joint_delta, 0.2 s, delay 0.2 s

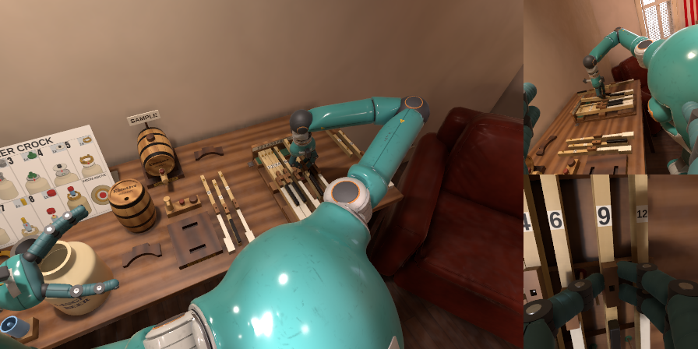R joints 104 109 -79 135 -90 85 -23, 370 -391 87, 5 -22 -97, -29 -94 19, 8, tips 0 -13 145, 12 12 146, -12 12 146. L joints 53 53 52 118 -33 96 -119, 279 273 393, -8 -99 -7, -93 10 -35, 126, tips 0 75 145, 12 -74 147, -12 -74 147. Torso joints 387. Base. Camera -116 203 893, 51 -42 -75, -64 -77 0

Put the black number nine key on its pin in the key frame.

R500500500500500500500505t500497500i500503500m500503500 B500500500
